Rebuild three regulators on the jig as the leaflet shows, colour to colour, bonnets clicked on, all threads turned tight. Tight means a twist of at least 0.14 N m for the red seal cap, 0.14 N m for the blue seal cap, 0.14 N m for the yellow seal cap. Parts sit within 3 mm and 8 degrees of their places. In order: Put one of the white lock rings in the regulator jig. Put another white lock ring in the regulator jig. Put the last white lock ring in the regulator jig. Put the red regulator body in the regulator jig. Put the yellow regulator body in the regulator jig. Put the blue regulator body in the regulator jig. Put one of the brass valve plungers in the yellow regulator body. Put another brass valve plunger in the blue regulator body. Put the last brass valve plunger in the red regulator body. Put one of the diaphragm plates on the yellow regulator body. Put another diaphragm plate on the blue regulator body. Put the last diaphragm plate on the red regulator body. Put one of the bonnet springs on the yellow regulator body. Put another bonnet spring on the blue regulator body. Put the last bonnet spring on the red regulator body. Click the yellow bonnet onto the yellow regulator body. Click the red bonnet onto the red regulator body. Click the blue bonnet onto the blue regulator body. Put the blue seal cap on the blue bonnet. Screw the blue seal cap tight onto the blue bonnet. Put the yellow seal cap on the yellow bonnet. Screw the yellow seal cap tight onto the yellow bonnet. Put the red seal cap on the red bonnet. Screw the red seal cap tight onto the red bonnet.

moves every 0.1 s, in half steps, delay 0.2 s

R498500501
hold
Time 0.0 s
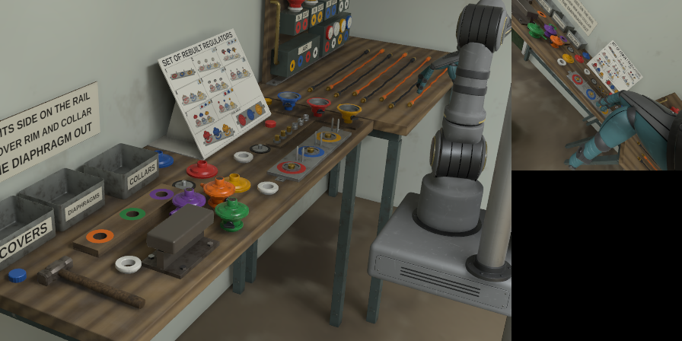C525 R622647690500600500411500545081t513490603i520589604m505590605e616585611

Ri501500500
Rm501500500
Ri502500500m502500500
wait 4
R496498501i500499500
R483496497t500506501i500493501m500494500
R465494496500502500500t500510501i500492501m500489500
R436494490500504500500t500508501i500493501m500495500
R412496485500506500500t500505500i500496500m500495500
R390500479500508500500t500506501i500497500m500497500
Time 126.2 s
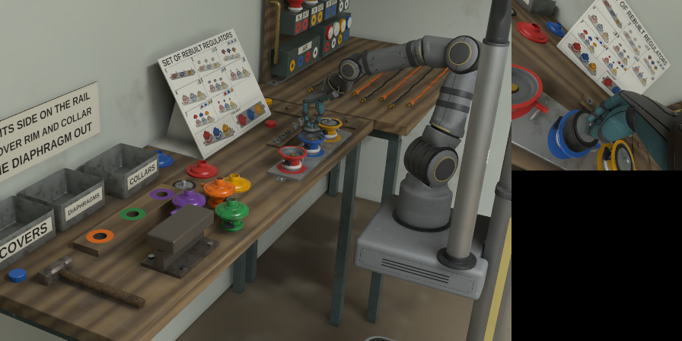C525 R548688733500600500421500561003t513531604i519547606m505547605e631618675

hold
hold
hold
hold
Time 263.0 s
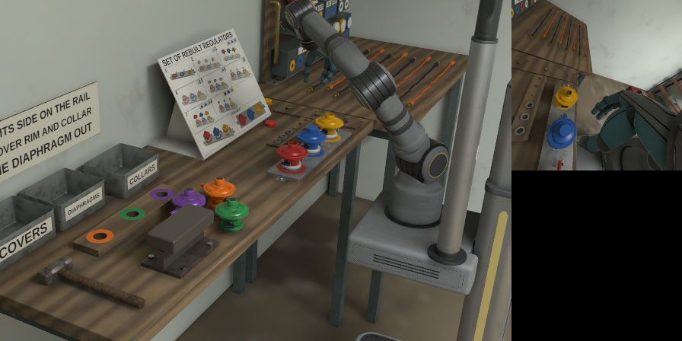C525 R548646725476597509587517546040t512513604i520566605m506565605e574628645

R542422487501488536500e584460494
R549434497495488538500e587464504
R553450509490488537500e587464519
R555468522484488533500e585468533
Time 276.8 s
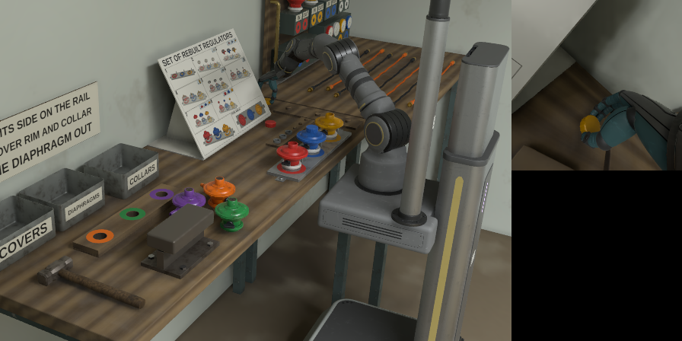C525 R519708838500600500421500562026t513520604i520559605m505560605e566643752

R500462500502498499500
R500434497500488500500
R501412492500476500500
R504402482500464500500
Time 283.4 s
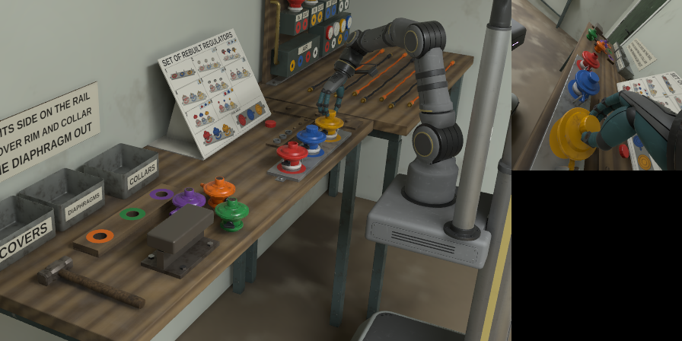C525 R564688762500600500418500443026t513520604i520558605m505559605e614618711

R500502500500618500500
R500502500500628500500
R500502500500630500500
R500502500500624500500
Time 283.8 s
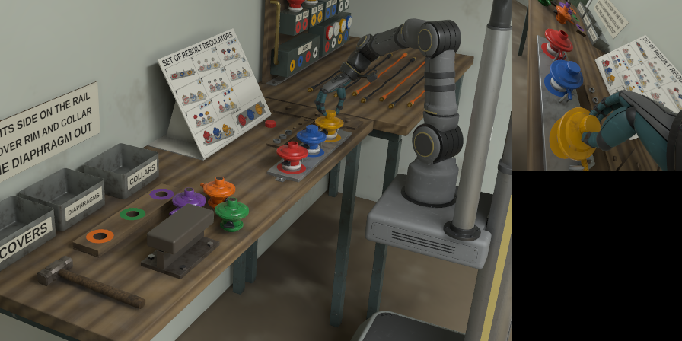C525 R564688762500600500400500504026t512520604i520558605m505559605e622614698

R501500502501618502500e512502430
R501500502501610502500e481504432
R501502502500606500500t503520494i498489496m500488495
R498502501500604500500
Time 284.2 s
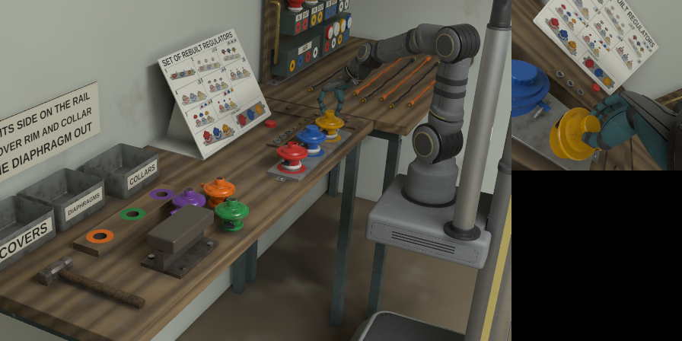C525 R564688762500600500429500570026t512520604i520558605m505559605e626614685

R498502501500612500500
R498502501500618500500e431512486
R498502501500622500500
R498500501500620500500e420516518
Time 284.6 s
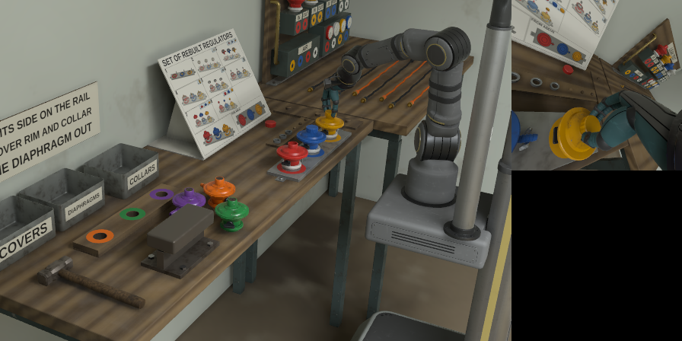C525 R564688762500600500487500599026t513519604i520558605m506559605e617616679

R498498501501622502500
R500500500501626502500i498490497m499490496
R498502501500628500500
R500504500498630501500
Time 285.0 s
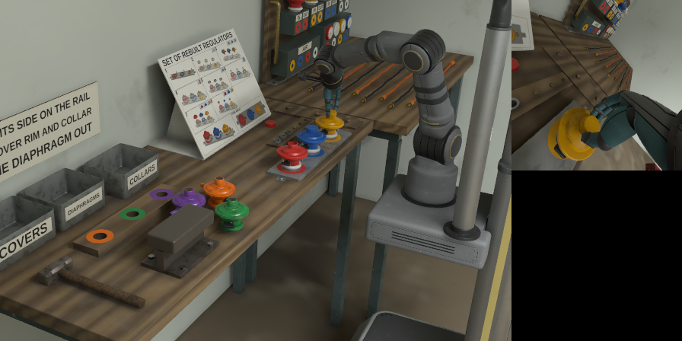C525 R564688762500600501558500581026t513519604i520557605m506559605e599620680

R500504500498630501500e390576559
R500502500498632501500
R501502502497622500500
R501502502497606500500
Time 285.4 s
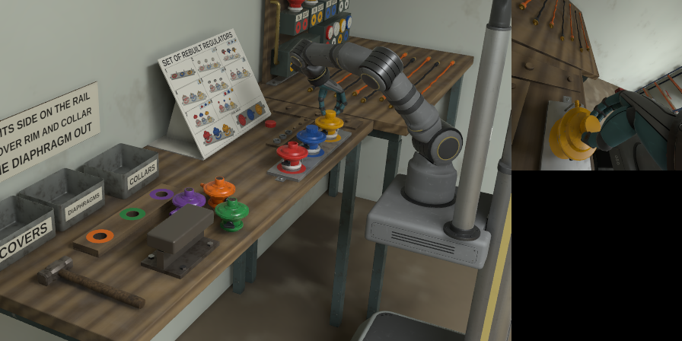C525 R563688762500600501599500515026t513519604i519558605m505559604e579634688

R501502502499574498500e484528556
R502502499500540500500
hold
hold
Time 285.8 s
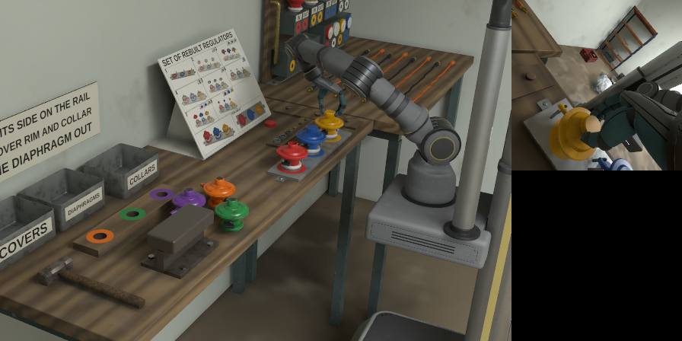C525 R564689762501600500593499464026t513519604i519558605m505559604e574640699

R500500500
hold
Rt501520494i499490498m500491497
Rt500510498i500495499m500495499
Rt500499500i500500499m500499500
R500498500i500501500m500501500
Rt500499500i499502500m500502500
R501498502500482500500t500499500i499502500m500502500
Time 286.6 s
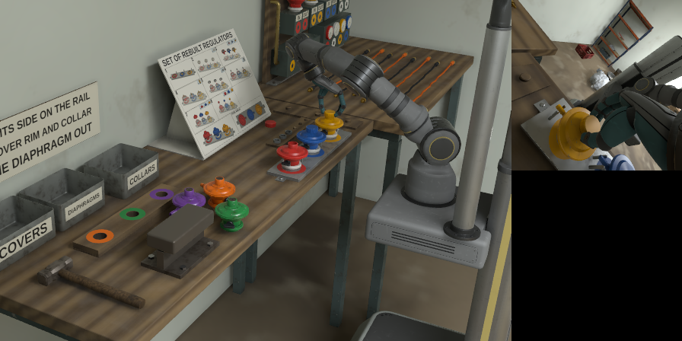C525 R564688762500600500593500463029t513517604i520559604m506559605e574640699

R501500502500454500500t500497500i500503500m500503500
R501500502500420500500t500495500i500505500m500505500
R500498500500394500500m500504500
R502498499500380500500t499498500i501503501e563438420
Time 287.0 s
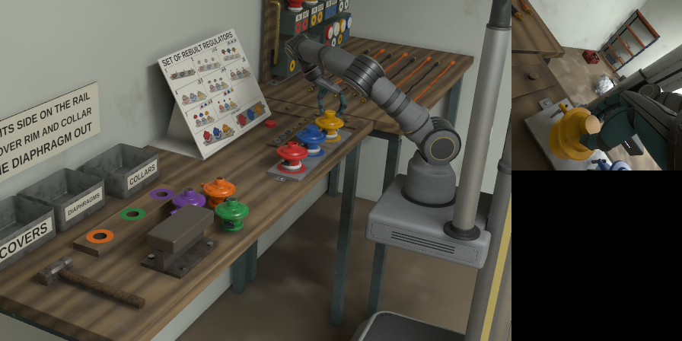C525 R564689762500600500599500485035t513515604i519563605m506563605e575638695

R502498499500374500500
R501498502500374500500
R501498502500374500500e626424469
R501498502502374499500
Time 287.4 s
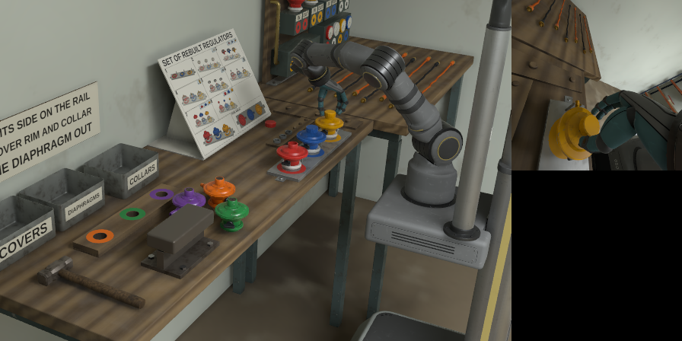C525 R564688762500600500583500556040t513513604i520566606m506566605e588627682

R500502500500376500500e631446497
R497504500500376500500e604470487
R496504501500376500500
R497498500501378502500
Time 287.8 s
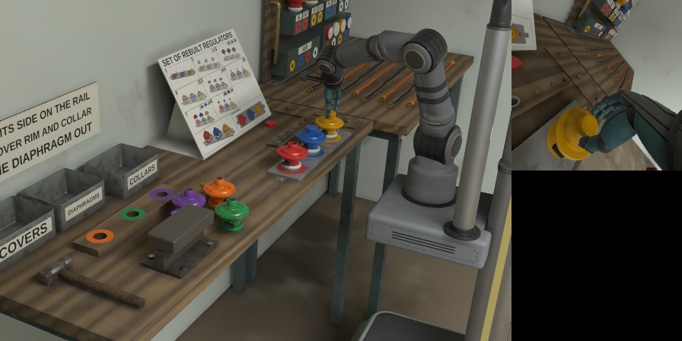C525 R564688762500600499521501598040t512513604i520566606m506566605e610617680

R500498503501386502500
R500496503501394502500
R501498504502398499500
R501498504502398499500
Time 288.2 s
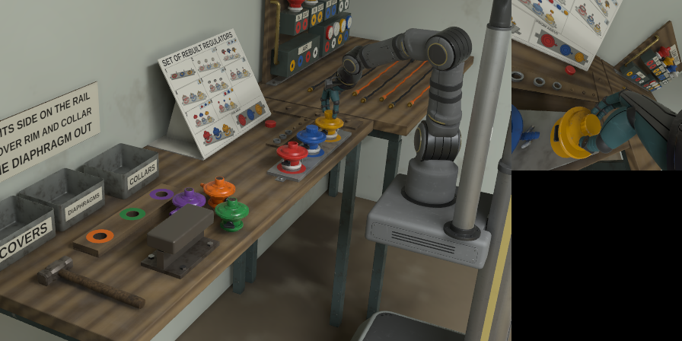C525 R564689761500600499452500588040t512513604i520566606m506566605e623615681

R500500503500392500500
R500500503500384500500
R500498503501376502500
R500498503501372502500
